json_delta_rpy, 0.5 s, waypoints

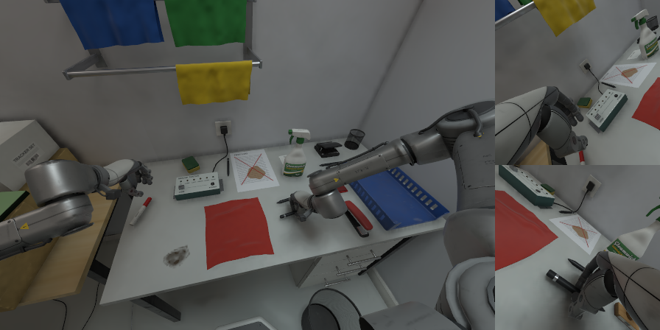R 506 -297 746, 0 0 -100, 99 13 0, 0, tips 18 40 122, 19 64 124, 7 48 70, -11 45 63. L 572 238 963, 17 -6 -98, -93 33 -18, 26, tips 15 -29 134, 25 -72 135, 7 -72 135, -11 -72 131. Base. Head -11 43. Camera 136 -16 1413, 72 -15 -68, -20 -98 0

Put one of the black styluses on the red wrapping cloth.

{"right": {"position": {"x": 0.1, "y": 0.6, "z": 17.8}, "rotation": {"roll": 0.0, "pitch": 0.0, "yaw": 0.1}, "thumb": {"thumb_x": -0.1, "thumb_y": 5.7, "thumb_z": -1.5}, "index": {"index_x": 0.9, "index_y": -5.4, "index_z": -2.1}, "middle": {"middle_x": 0.0, "middle_y": 0.0, "middle_z": -0.1}, "ring": {"ring_x": 0.0, "ring_y": 0.0, "ring_z": -0.1}}, "left": {"position": {"x": 0.2, "y": 0.2, "z": -0.1}, "thumb": {"thumb_x": 0.2, "thumb_y": 0.7, "thumb_z": 0.4}, "index": {"index_x": 0.2, "index_y": -0.5, "index_z": 0.1}, "ring": {"ring_x": 0.0, "ring_y": -0.3, "ring_z": -0.3}}, "base": {"forward": 0.1, "left": 0.0, "turn_left": 0.0}}
